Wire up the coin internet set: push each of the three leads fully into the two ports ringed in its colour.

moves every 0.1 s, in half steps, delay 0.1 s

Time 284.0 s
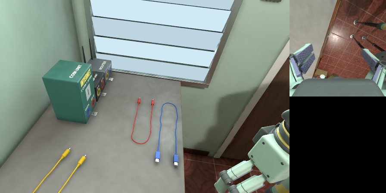C541 R559588286499600497596502527120e583553205

hold
B501498498
B502494492
B505488484
B507482476
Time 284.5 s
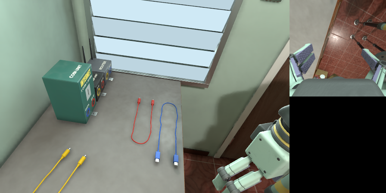C541 R559588289498600498597502526120e582553206

B509476469
B511471462
B513466457
B514463452
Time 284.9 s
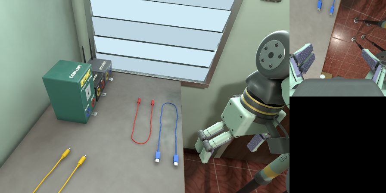C541 R553588310498600498599502516120e570553223

B515459447
B515457445
B516455443
B515456443
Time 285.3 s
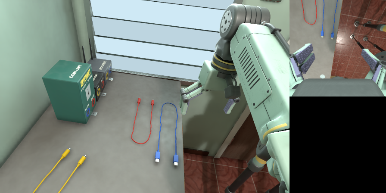C541 R549588344498600498600502501120e553553255

B515457443
B515459446
B514461450
B513464453
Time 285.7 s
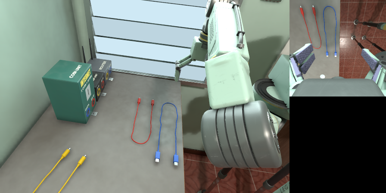C541 R552588384498600498598502483120e538553300

B512469460
B510474466
B508479473
B506485480
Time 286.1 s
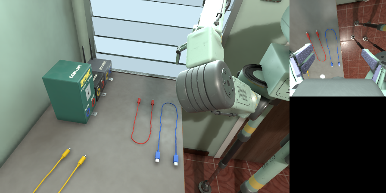C541 R556588405497600498596502473120e534553320

B504491488
hold
hold
hold
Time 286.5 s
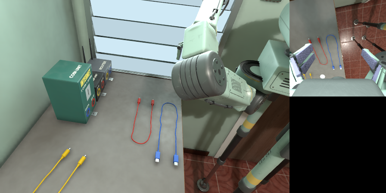C541 R557588411497600498596502471120e533553330

hold
hold
hold
R481514495506496509460
R457532490513492516460
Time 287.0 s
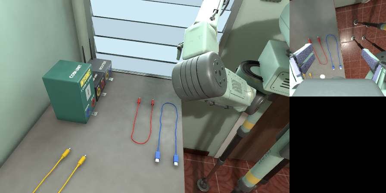C541 R557588411497600499596502471120e533553329

R438554485519492523460
R428570485519492525460
R422580484517490523460e515574438
R418582485514490518460e518574444
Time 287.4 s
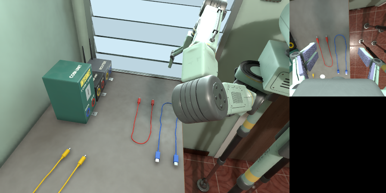C541 R546598409483598509596519477102e534564319

R418582485507488507460e511570461
R419582489503488495460e503566475
R415580494503492481460
R414576496504496469465
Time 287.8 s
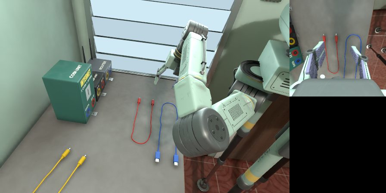C541 R529615406477596514596525486065e536579310

R411566501506496466500
R413556504505498473500
R426542506503500483500e479530516
R442528505e486510515
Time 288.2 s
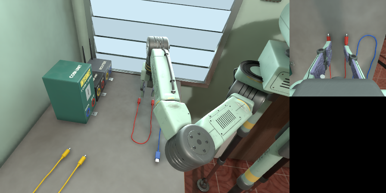C541 R511629406499599517599503489030e533594311

R466512502500500500500
hold
R498500500
hold
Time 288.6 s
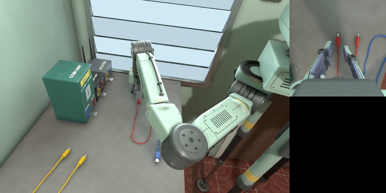C541 R503633406502598517599500489030e531596313

R500502500
R500516502
R503530504
R503542504500498500500
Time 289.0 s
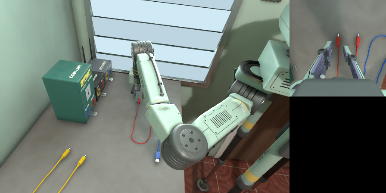C541 R503634406502599517599500489030e531596313

R503544504
R500538502
R500526500
R500514500
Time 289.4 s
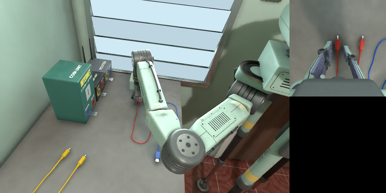C541 R503643407501599517599500490030e532601313

hold
R500506500
R500506500500500498470
hold
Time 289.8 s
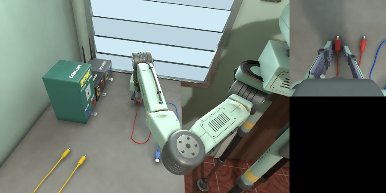C541 R503644407501599517599501490030e532602313

hold
R504506499
hold
hold
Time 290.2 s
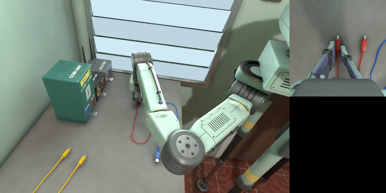C541 R503644407501599517599501490013e532602313

hold
hold
hold
hold
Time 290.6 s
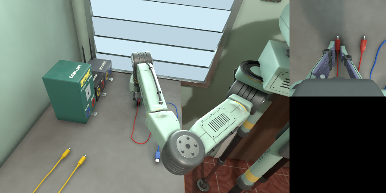C541 R503644407501599517599501490013e532602313

R502490500
R500474500500498498500e498478500
R491452496500482502500
R482442491499464504500
